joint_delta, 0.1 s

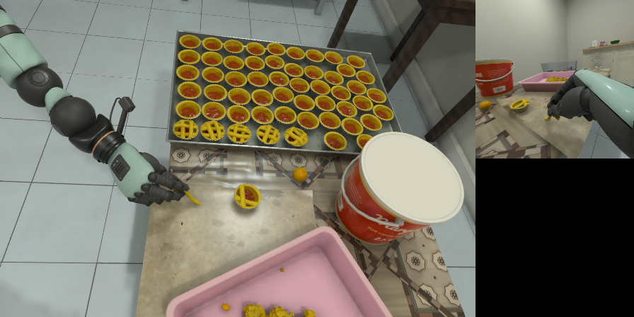R joints 40 -8 73 -5 10 42, 405 -266 604, 78 -4 -62, 27 -87 40, 0, tips 14 41 126, 21 50 125, 5 50 127, -11 40 61, -27 38 56. Torso joints 181. Camera 432 -565 1169, 13 55 -83, 99 -3 13

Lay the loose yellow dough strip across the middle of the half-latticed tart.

R440503552572460537501t501509498i499494498m500495497r500501499l500501499
